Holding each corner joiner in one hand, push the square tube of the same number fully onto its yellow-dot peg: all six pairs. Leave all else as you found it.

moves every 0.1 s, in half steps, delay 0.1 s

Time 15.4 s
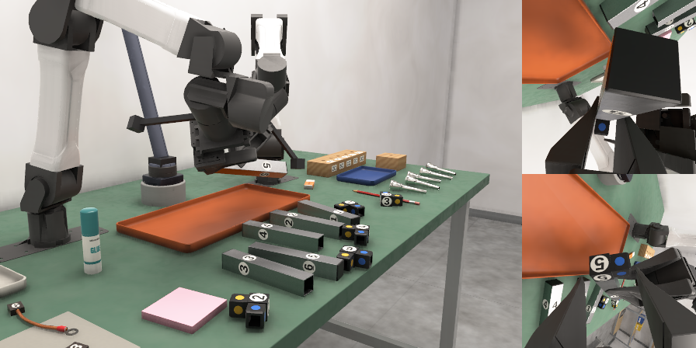C512 R482540461516557581487420559063 L491544468446545428544442431024

R536516421460534486500 L486532493532472520500
R535536417451546491500 L485540494538468523500
R536544418447554492500 L483542496540466524500
R540546417445558494500 L482544494539466522500
R546544415445558491500 L484544493535468520500
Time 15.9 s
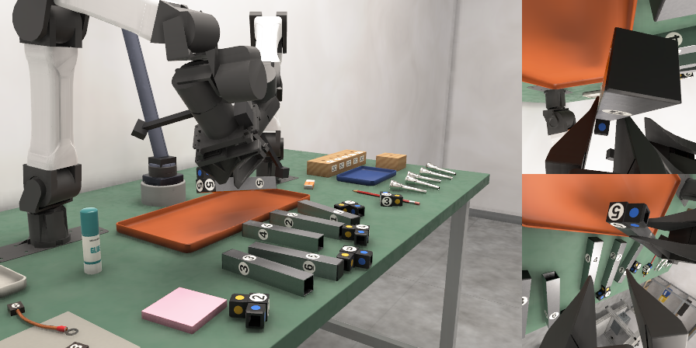C512 R490545444539576552501443582041 L488555469454558433566471430024

R548546413443560491500 L484546490530474517500
R545552416444558492500 L486548493522482513500
R540556417445558494500 L486548493512488508500
R534546422452554493500 L488536489504494505500
R530536433458546493500 L489530491
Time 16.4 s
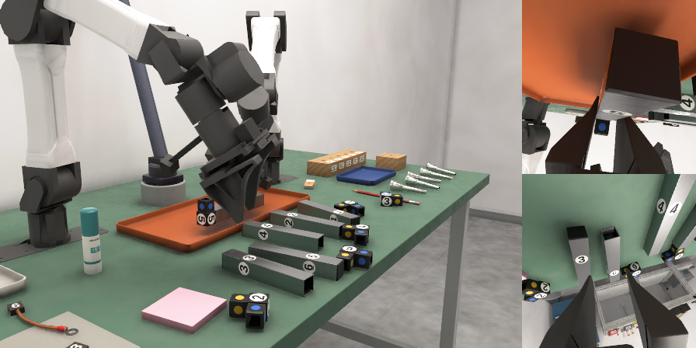C512 R500557424554584492541482589041 L486568469459569440580496440024

R520528452469534494500 L493524495
R510524471480522498500 L496520498
R501518486
hold
R498512501500502500500
